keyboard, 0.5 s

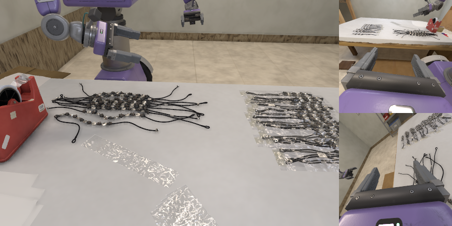R -103 219 678, 92 30 24, 9 43 -90, 94. L 128 271 1253, -5 19 -98, -99 13 8, 94. Camera 422, 1 57 82, 100 -1 0

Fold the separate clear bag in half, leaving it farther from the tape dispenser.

L> f40
